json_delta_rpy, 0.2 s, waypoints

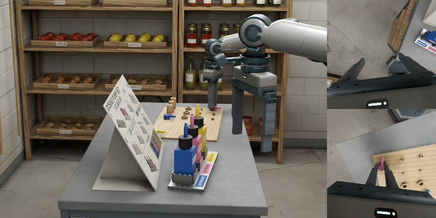R 269 -722 33, 0 0 -100, 75 66 0, 24. L 674 310 254, 0 0 -100, 0 -100 0, 128. Base. Camera 1323 1401 679, -35 -90 -27, -93 36 0

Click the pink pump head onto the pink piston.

{"right": {"position": {"x": 3.8, "y": 6.2, "z": 17.5}, "rotation": {"roll": -0.1, "pitch": -0.1, "yaw": 0.0}, "grip": 0.00}, "left": {"position": {"x": -0.1, "y": -0.1, "z": 0.1}, "rotation": {"roll": -0.1, "pitch": 0.0, "yaw": 0.0}}}
